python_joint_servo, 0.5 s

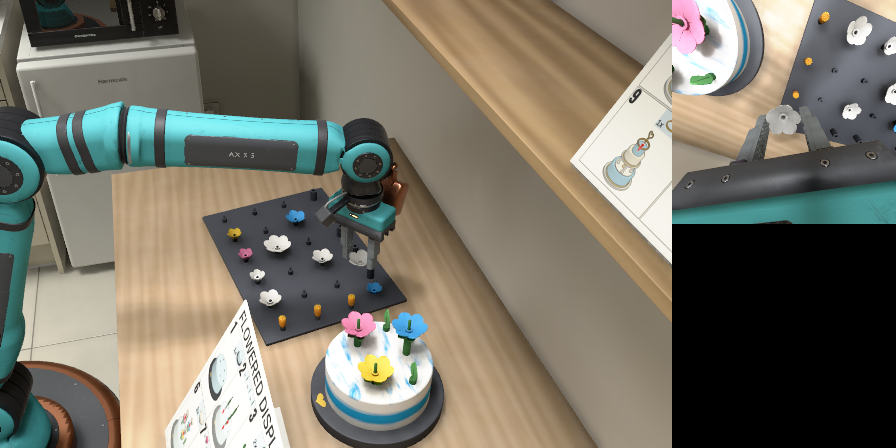R joints -1 14 83 0 83 -50, 798 13 164, 0 1 -100, -77 63 0, 41. Camera 670 -948 982, 7 79 -61, 100 -8 1
arm.servo_j([-0.016, 0.237, 1.445, 0.006, 1.454, -0.869])
arm.gripper.move(0.041)

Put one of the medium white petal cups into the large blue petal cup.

arm.servo_j([0.132, 0.330, 1.218, -0.002, 1.588, -1.001])
arm.gripper.move(0.039)
